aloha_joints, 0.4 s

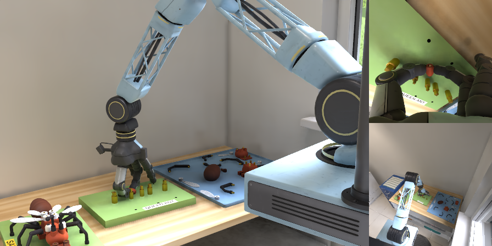R joints 1 50 9 97 -19 33 86, 758 51 809, 2 -5 -100, 41 -91 6, 14, tips 0 -21 157, 30 109 169, 0 16 159, -30 109 169. Torso joints 523. Camera -353 921 1361, 69 -69 -23, -71 -70 -2
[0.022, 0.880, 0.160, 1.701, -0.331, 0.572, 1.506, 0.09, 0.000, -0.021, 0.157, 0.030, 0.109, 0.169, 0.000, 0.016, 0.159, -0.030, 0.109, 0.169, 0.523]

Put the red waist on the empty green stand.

[0.086, 0.854, 0.226, 1.694, -0.369, 0.610, 1.324, 0.00, 0.000, -0.016, 0.155, 0.030, 0.095, 0.175, 0.000, 0.011, 0.157, -0.030, 0.100, 0.174, 0.523]
